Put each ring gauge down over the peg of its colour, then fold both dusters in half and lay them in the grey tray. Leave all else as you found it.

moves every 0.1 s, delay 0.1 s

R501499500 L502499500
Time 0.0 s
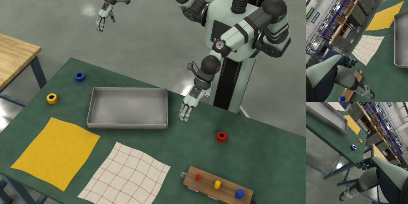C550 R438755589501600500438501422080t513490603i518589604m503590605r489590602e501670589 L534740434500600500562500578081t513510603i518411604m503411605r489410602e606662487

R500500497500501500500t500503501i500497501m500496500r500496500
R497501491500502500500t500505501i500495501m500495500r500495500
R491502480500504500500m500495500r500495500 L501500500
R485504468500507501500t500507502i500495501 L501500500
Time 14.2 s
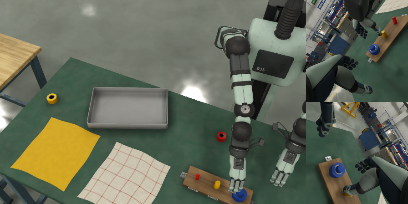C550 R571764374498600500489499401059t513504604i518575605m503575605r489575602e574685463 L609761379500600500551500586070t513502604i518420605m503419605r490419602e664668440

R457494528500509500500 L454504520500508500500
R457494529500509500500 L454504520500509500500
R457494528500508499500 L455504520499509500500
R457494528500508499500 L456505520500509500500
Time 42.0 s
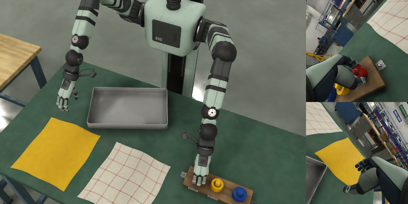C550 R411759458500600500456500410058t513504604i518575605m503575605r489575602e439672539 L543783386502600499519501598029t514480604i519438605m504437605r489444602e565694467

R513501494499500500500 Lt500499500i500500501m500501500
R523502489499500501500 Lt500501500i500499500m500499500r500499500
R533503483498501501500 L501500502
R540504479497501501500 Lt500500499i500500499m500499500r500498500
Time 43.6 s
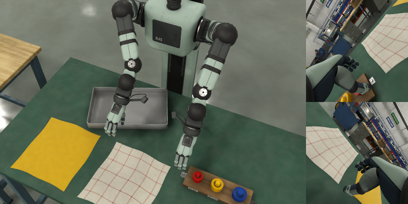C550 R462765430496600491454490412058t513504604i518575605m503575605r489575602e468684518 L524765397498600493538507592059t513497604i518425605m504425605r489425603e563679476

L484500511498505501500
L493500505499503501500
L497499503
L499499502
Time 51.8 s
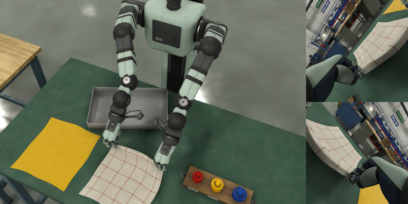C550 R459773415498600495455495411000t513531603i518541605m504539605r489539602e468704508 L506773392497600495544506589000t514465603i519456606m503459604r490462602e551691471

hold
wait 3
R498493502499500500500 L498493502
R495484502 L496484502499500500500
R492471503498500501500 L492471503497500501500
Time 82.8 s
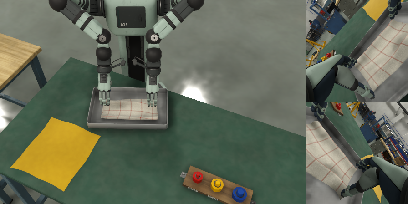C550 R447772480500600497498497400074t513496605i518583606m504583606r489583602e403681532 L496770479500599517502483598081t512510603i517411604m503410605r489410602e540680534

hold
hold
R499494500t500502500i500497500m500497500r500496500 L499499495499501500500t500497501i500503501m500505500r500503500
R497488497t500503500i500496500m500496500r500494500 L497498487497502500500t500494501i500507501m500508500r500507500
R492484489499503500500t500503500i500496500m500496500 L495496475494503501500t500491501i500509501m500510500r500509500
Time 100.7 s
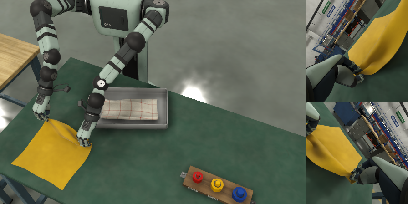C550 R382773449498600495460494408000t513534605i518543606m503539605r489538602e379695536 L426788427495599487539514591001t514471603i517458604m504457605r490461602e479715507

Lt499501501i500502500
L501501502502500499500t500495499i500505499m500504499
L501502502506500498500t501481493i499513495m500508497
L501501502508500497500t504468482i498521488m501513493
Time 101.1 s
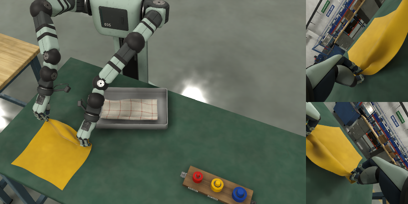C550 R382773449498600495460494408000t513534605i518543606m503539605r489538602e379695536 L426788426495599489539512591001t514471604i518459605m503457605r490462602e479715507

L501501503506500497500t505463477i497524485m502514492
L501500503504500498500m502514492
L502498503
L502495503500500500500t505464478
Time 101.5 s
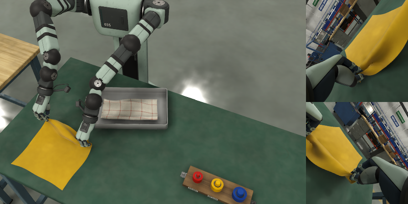C550 R382773449498600495460494408000t513534605i518543606m503539605r489538602e379695536 L426788427499600497540503592000t513470603i518460605m503459605r490462602e474719509

L501489502t505463478i496525485m502515492
L501482500
L500474499499500501500t505463477i496525484m502515491
L500470498t505462476m502515491
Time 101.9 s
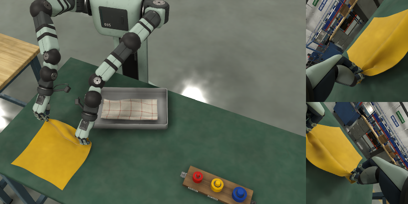C550 R382773449498600495460494408000t513534605i518543606m503539605r489538602e379695536 L426782426499600497540504592000t514470604i518460605m503460606r490462602e474717509

L500475499499500500500
L500484501
L501492502
hold
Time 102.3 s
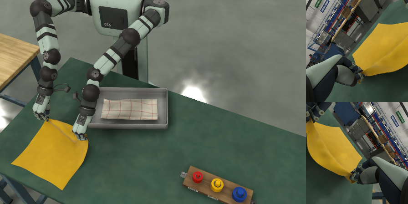C550 R382773449498600495460494408000t513534605i518543606m503539605r489538602e379695536 L425773425498600495540505592000t514469603i518459605m503460606r490462602e474712510

hold
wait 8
L502499503
hold
L502499502
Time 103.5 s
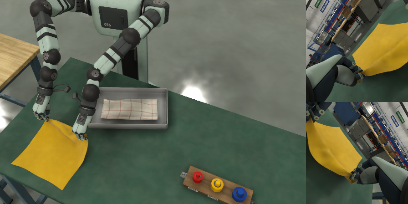C550 R382773449498600495460494408000t513534605i518543606m503539605r489538602e379695536 L425773425498600495540505592000t514469603i518459605m503460606r490462602e474712510

R501498501
R501494501 L502494501
R501488500499500500500 L502486501499500501500
R501478499498499501500 L503474500497499501500
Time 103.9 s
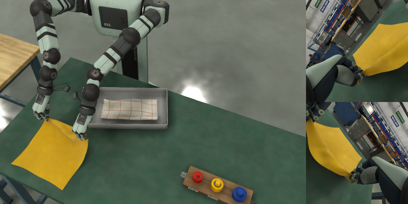C550 R382772449498600495460494408000t513534605i518543606m503539605r489538602e379694536 L426771425498600495540505592000t514469603i518459605m503460606r490462602e474711510

R502469498497499501500 L505462498496498501500
R503460498497499501500 L505454497496498502500
R503455497496498502500 L505450496496498502500
R503453496496498502500 L506450495496498502500
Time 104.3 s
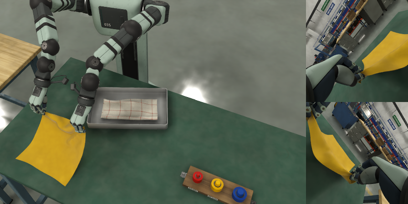C550 R383757448496599490462490408000t513534605i518543606m503539605r489538602e380688539 L427754423496599490537511592000t514469603i518459605m503460606r490462602e476703511

R503453495496499501500 L505449495496499502500e491499505
R503453495496499501500 L505450496496499501500
R502454496496498502500 L505451497496498501500
R502454497496498502500 L505451500495498502500e496495504
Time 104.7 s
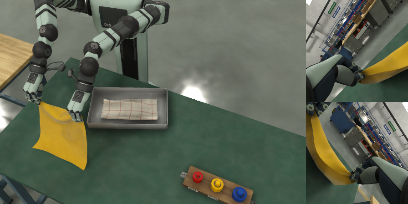C550 R384736445495599484465483408000t513534605i518543606m503539605r489538602e383680543 L429732419494598483535518592000t514469603i518460605m503460606r490462602e473700514

R503454497496499502500 L508454503495498502500e505482505
R505461502496499501500 L515466510497498502500e515468508
R508469507497498501500 L517480520499498501500
R509477513498498501500 L517487527
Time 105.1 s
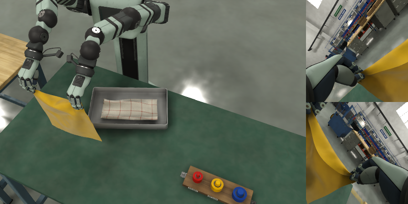C550 R385719444493597478467477408000t513534605i518543606m503539605r489538602e387675546 L432715421492597478531523592000t514469603i518460605m503460606r490462602e475691517

R514484522 L520492534500499499500e540463513
R517491530500499500500e492486517 L522498539501498499500e544470513
R520496536501498500500 L524499543
R521499540501498500500 L525500545501499499500
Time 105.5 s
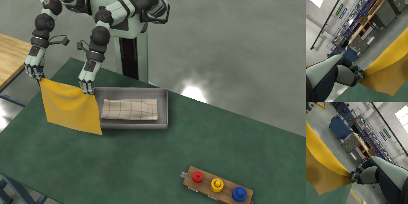C550 R392712454493597477470476408000t513534605i518543606m503539605r489538602e386668554 L441712436493597478529524593000t514469603i518460605m503460606r490462602e493673524

R522500542501498500500 L526500547501498499500e541484518
R523499542501498499500 L527500547
R523500541502498499500 L526501545502499499500
R523500540 L525501544502498499500
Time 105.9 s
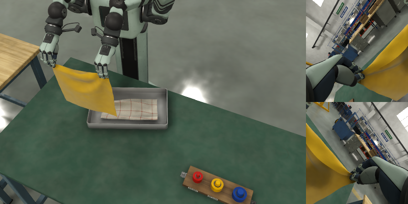C550 R402712472494597478473477407000t513534605i518543606m503539605r489538602e382662566 L452712456493597478527523593000t514469603i518460605m503460606r490462602e513664533

R521500537501499500500 L524500542
R518500533501498500500 L522500538501498500500e528499516
R512500524e497498509 L516500528e521505505
R507500515e496501502 L509500517e514507498
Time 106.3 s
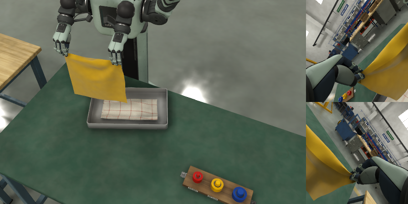C550 R410712488494598479475478406000t513534605i518543606m503539605r489538602e382657575 L462712474494598479525522594000t514469603i518460605m503460606r490462602e527662542

R503501506 L504501508e506504497
R500500502501500499500 L501500502501500499500e501501498
hold
hold
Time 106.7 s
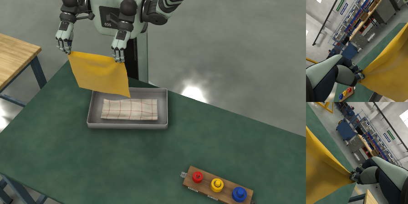C550 R412712490495598480475479405000t513534605i518543606m503539605r489538602e381657576 L464712476495598480525521595000t514469603i518460605m503460606r490462602e531664542

hold
hold
L499499501
L498499500
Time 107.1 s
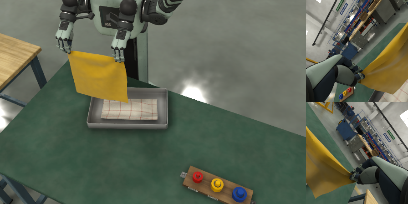C550 R412712490495598480475479405000t513534605i518543606m503539605r489538602e381657576 L464712476495598480525521595000t514469603i518460605m503460606r490462602e531664542

hold
hold
hold
hold
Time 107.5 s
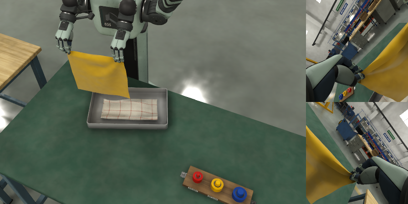C550 R412712490495598480475479405000t513534605i518543606m503539605r489538602e381657576 L463712476495598480525521595000t514469603i518460605m503460606r490462602e530663542

B499501505
B495502518
B490503536
B486504551
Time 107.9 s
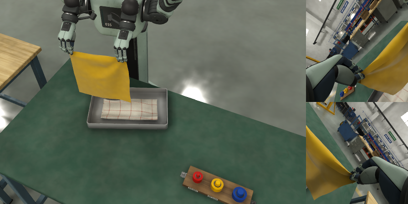C550 R416713489496598480478480405000t513534605i518543606m503539605r489538602e382657575 L468712477496598480522520595000t514469603i518460605m503460606r490462602e532663544

B485505557
R502499502 B485505554
B488505544
B492503529
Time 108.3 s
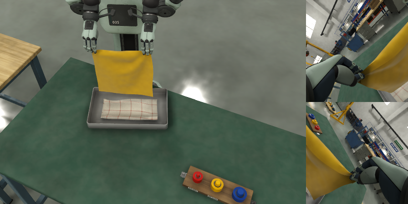C550 R440712491499598479494479402000t513534605i518543606m503539605r489538602e391657569 L494712488499598479505521598000t514469603i518460605m503460606r490462602e544663563

hold
hold
hold
hold
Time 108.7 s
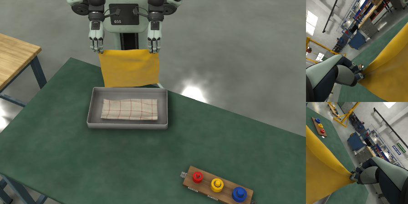C550 R444713491500598479498479402000t513534605i518543606m503539605r489538602e394658567 L498712490500598479502521598000t514469603i518459605m503460606r490462602e547663569

hold
hold
hold
hold
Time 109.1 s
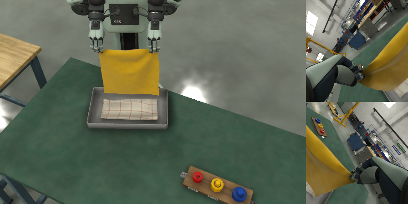C550 R444712491500598479498479402000t513534605i518543606m503539605r489538602e394657567 L498712490500598479502521598000t514469603i518459605m503460606r490462602e547663569

hold
hold
R500499502
hold
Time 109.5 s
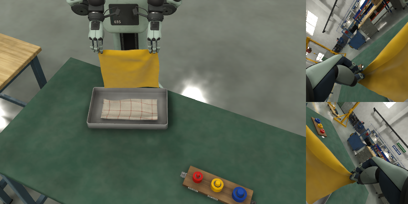C550 R444712491500598479498479402000t513534605i518543606m503539605r489538602e394657567 L498712490500598479502521598000t514469603i518459605m503460606r490462602e547663569

hold
hold
hold
hold
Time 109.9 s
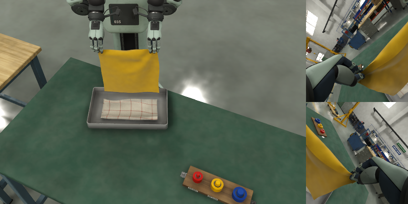C550 R444712491500598479498479402000t513534605i518543606m503539605r489538602e394657568 L498712490500598479502521598000t514469603i518459605m503460606r490462602e547663569

hold
hold
hold
hold
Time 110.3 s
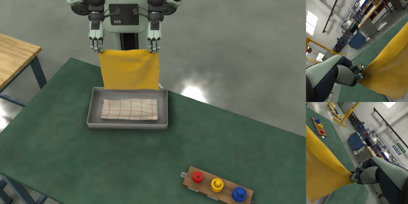C550 R444712491500598479498479402000t513534605i518543606m503539605r489538602e394657568 L498712490500598479502521598000t514469603i518459605m503460606r490462602e547663569

hold
hold
hold
hold
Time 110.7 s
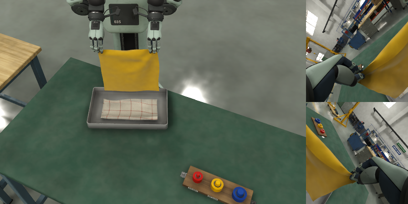C550 R444712491500598479498479402000t513534605i518543606m503539605r489538602e394657567 L498712490500598479502521598000t514469603i518459605m503460606r490462602e547663569

hold
hold
hold
hold
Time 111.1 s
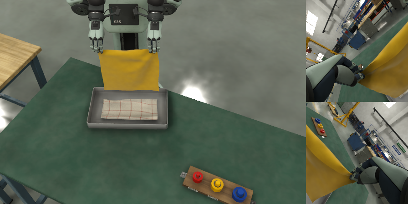C550 R444712491500598479498479402000t513534605i518543606m503539605r489538602e394657567 L498712490500598479502521598000t514469603i518459605m503460606r490462602e547663569

hold
hold
hold
hold
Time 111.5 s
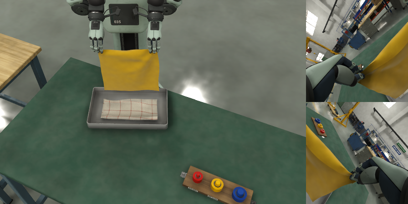C550 R444712491500598479498479402000t513534605i518543606m503539605r489538602e394657567 L498712490500598479502521598000t514469603i518459605m503460606r490462602e547663569

hold
hold
hold
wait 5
R499506501 L499506501
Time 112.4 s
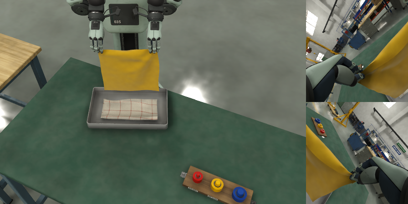C550 R444712491500598479498479402000t513534605i518543606m503539605r489538602e394657567 L498712490500598479502521598000t514469603i518459605m503460606r490462602e547663569

R498514500 L498514501
R496525498 L497525498
R496533493500499500500 L496534494
R497534481 L497534482
